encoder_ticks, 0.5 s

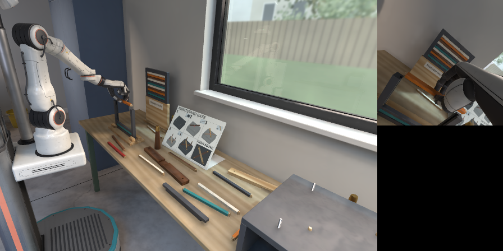R joints -49 -6 132 -94 40 95, 507 316 1038, 35 2 -94, 92 15 35, 7, tips 21 53 175, 33 81 177, 9 82 177, -15 61 79, -31 59 72. Torso joints 499. Base. Camera 108 -1155 1461, 51 77 -38, 84 -54 5
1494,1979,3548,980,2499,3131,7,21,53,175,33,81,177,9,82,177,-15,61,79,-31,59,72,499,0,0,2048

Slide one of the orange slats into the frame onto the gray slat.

1489,1999,3559,937,2496,3168,0,23,83,162,30,66,171,7,67,169,-15,62,79,-30,59,72,499,0,0,2048
